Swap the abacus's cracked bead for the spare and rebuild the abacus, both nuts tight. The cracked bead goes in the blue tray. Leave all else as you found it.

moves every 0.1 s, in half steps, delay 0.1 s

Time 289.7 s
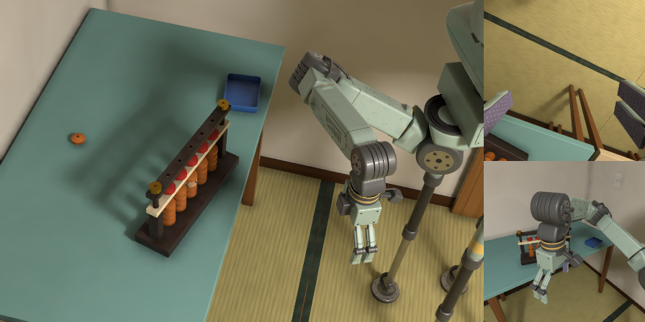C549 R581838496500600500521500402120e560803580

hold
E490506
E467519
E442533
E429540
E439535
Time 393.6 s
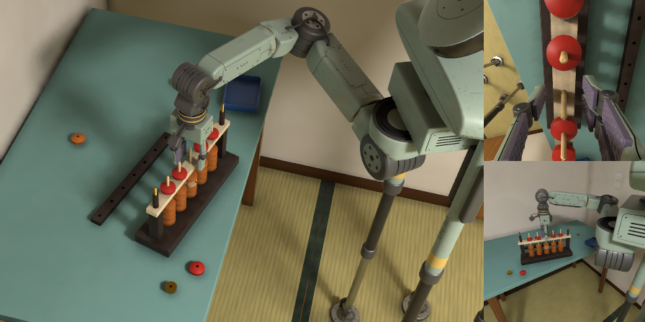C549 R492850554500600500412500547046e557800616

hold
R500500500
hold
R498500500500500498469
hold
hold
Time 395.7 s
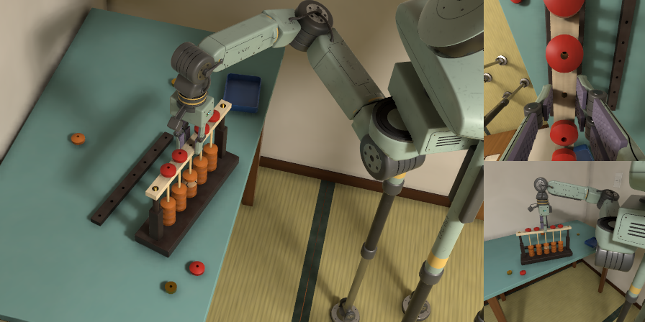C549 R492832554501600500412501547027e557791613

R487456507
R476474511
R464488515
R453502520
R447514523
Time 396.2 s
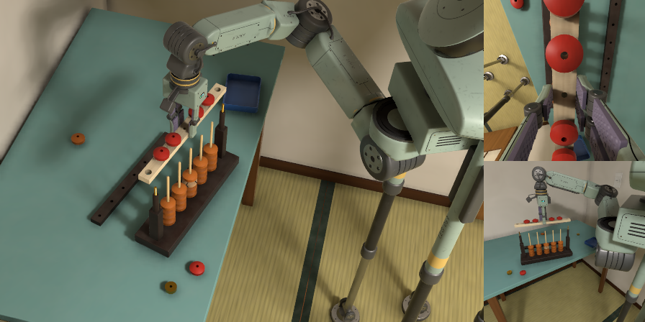C549 R486824557501600500412501547027e553788609

R449530522
R457542521
R467554517
R478562511
R485564505
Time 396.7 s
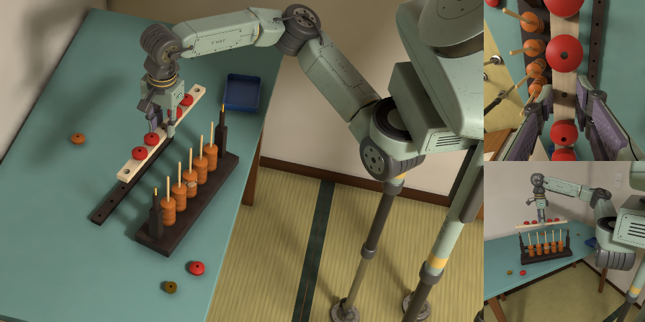C549 R474834562501600500412501547027e549795608

R489564504
R491566504
R491566504
R491564506
R491566504
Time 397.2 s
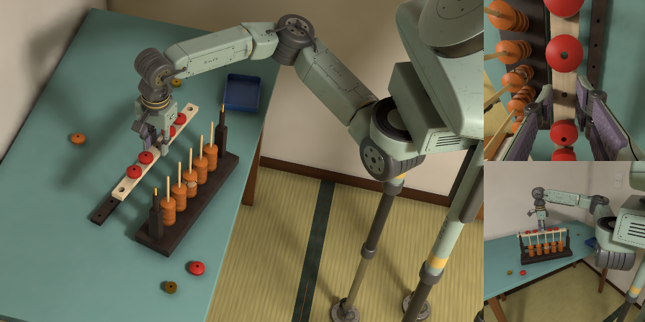C549 R471852564501600500412501547027e547803610

R493566504
R495564503
R496558503
R498552500
R498536500
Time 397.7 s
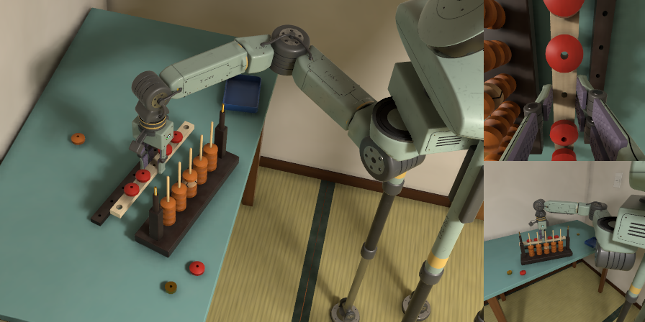C549 R469870565501600500412501547027e547812611

R500522500
hold
R500502500
hold
hold
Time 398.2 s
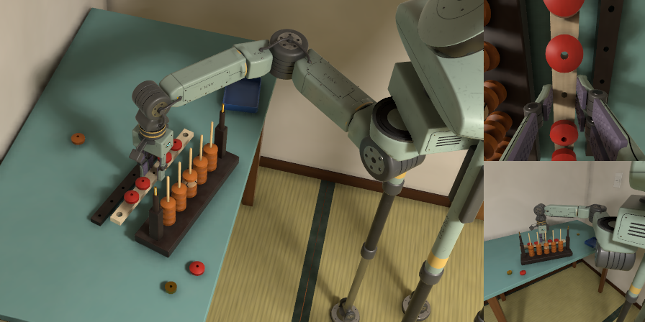C549 R469874565501600500412501547027e547813611

hold
hold
Re500482498
hold
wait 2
R500506500
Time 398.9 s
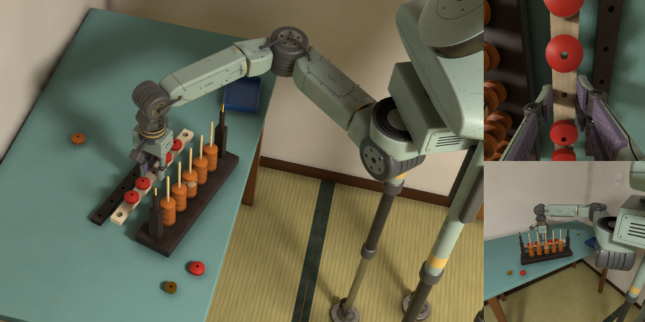C549 R469874565501600500412501547027e547811611

R500514500
R500524500500500502500
R500532500
R502534502
R500532500
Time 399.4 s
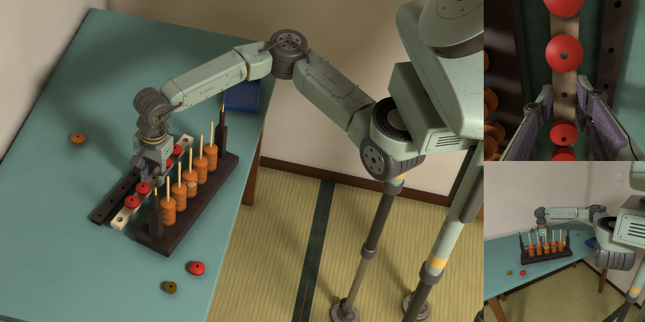C549 R469881565500600500412500547027e547814611

R500526500
R500518500
R500508500
hold
hold
